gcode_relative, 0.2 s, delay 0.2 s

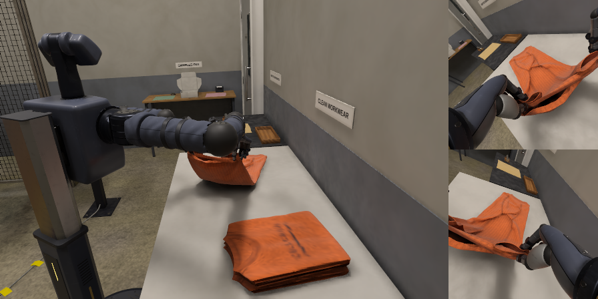R 468 -393 1031, -2 17 -99, 100 8 0, 2, tips 14 35 125, 20 50 126, 4 54 125, -12 47 122, -27 49 110. L 441 -189 1028, 0 -18 -98, -100 -3 1, 0, tips 12 -41 124, 23 -52 126, 4 -55 124, -12 -47 120, -28 -49 109. Base. Camera -530 -921 1499, 81 47 -36, 49 -87 -5

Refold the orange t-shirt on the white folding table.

T1 G91 G1 X6.5 Y2.2 Z7.5 A0.0 B0.0 C-0.3 S0.0
T2 G91 G1 X7.3 Y2.2 Z6.7
